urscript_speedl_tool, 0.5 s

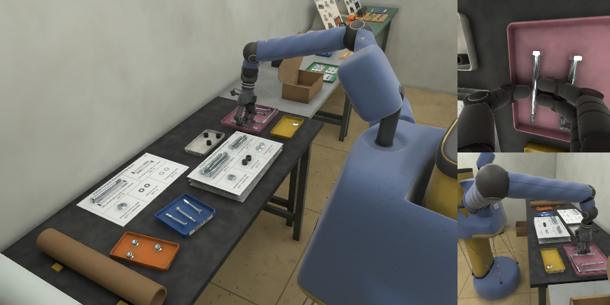R 50 870 1556, -12 98 -17, 53 21 82, 10, tips 0 -17 159, 15 15 160, -15 16 160. Base. Camera 881, -1 55 83, 100 2 0

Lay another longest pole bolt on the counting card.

speedl(in_tool([0.000, 0.000, 0.000, 0.00, 0.00, 0.00]), a=5)
rq_move(254)
set_thumb([0.000, 0.007, -0.001])
set_index([0.000, -0.008, -0.001])
set_middle([0.000, -0.009, -0.002])
set_base([0.000, 0.000, 0.000])
